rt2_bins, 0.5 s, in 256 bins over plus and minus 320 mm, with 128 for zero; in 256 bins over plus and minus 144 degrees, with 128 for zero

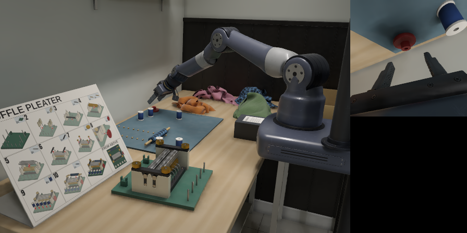R 786 -330 69, 69 -15 -71, 21 98 0, 68. Base. Camera 5 1119 510, 40 -87 -31, -91 -42 2

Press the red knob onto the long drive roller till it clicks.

0 128 127 125 128 128 128 98 128 128 128
